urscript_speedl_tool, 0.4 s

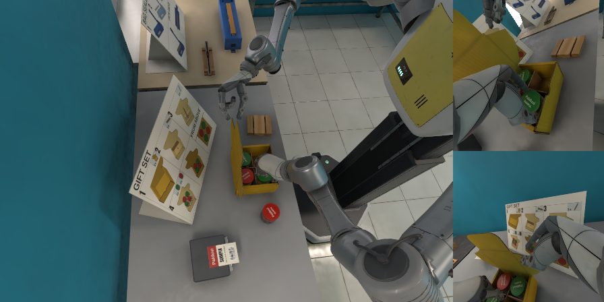R 57 712 501, 9 57 -81, -99 -1 -12, 9, tips 16 33 134, 17 68 135, 7 47 81, -11 44 71. L 181 858 360, -1 100 1, 79 1 -61, 33, tips 13 -16 134, 16 -84 135, 7 -48 67, -11 -46 60. Base. Camera 1734, 4 89 46, 100 -5 0

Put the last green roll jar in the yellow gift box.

speedl(in_tool([0.000, 0.000, 0.000, 0.00, 0.00, 0.00]), a=5) # right
rq_move(233) # right
set_thumb([0.000, 0.000, 0.000]) # right
set_index([0.000, 0.000, 0.000]) # right
set_middle([0.000, 0.000, 0.000]) # right
set_ring([0.000, 0.000, 0.000]) # right
speedl(in_tool([0.000, 0.000, 0.004, 0.00, 0.00, 0.00]), a=5) # left
rq_move(175) # left
set_thumb([0.002, 0.048, 0.007]) # left
set_index([-0.003, -0.045, 0.007]) # left
set_middle([0.000, 0.000, 0.000]) # left
set_ring([0.000, 0.000, 0.000]) # left
set_base([0.000, 0.000, 0.000])
